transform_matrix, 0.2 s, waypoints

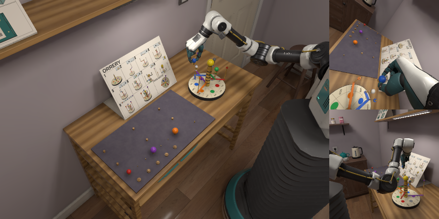R 523 -432 1047, 0 -1 -100, 90 44 0, 11, tips 15 28 124, 16 63 125, 7 45 62, -10 42 56, -22 42 51. Base. Camera 706 677 1902, -2 -67 -75, -100 2 0
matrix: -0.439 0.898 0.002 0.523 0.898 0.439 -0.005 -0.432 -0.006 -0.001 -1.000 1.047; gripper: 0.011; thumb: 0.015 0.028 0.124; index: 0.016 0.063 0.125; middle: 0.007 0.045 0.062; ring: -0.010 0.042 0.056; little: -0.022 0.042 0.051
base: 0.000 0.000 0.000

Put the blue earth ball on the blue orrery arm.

matrix: -0.483 0.876 0.002 0.506 0.876 0.483 0.004 -0.471 0.003 0.004 -1.000 1.054; gripper: 0.000; thumb: 0.016 0.042 0.120; index: 0.017 0.050 0.121; middle: 0.007 0.044 0.063; ring: -0.010 0.042 0.057; little: -0.021 0.041 0.052
